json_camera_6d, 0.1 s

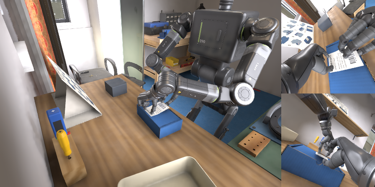R 118 46 818, -67 72 -20, -44 -59 -67, 33, tips 15 21 124, 23 68 125, 6 69 125, -10 40 66, -22 40 58. L 39 80 791, -1 86 52, 68 39 -62, 20, tips 15 -22 125, 14 -70 126, 7 -43 74, -10 -40 66, -21 -39 60. Base. Camera 553, 0 -86 -51
{"right": {"position": [0.118, 0.046, 0.818], "rotation": [0.598, 0.360, -0.716, -0.444, -0.594, -0.670], "gripper": 0.033, "thumb": [0.015, 0.021, 0.124], "index": [0.023, 0.068, 0.125], "middle": [0.006, 0.069, 0.125], "ring": [-0.010, 0.040, 0.066], "little": [-0.022, 0.040, 0.058]}, "left": {"position": [0.039, 0.080, 0.791], "rotation": [0.734, -0.343, 0.586, 0.679, 0.385, -0.625], "gripper": 0.020, "thumb": [0.015, -0.022, 0.125], "index": [0.014, -0.070, 0.126], "middle": [0.007, -0.043, 0.074], "ring": [-0.010, -0.040, 0.066], "little": [-0.021, -0.039, 0.060]}, "base": [0.000, 0.000, 0.000]}

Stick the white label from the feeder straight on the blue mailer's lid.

{"right": {"position": [0.116, 0.045, 0.816], "rotation": [0.598, 0.360, -0.716, -0.446, -0.593, -0.671], "gripper": 0.037, "thumb": [0.016, 0.016, 0.124], "index": [0.023, 0.068, 0.125], "middle": [0.006, 0.069, 0.125], "ring": [-0.010, 0.040, 0.066], "little": [-0.022, 0.040, 0.059]}, "left": {"position": [0.041, 0.087, 0.794], "rotation": [0.733, -0.347, 0.586, 0.681, 0.373, -0.630], "gripper": 0.021, "thumb": [0.014, -0.023, 0.125], "index": [0.013, -0.075, 0.127], "middle": [0.007, -0.043, 0.074], "ring": [-0.010, -0.040, 0.066], "little": [-0.021, -0.039, 0.059]}, "base": [0.000, 0.000, 0.000]}
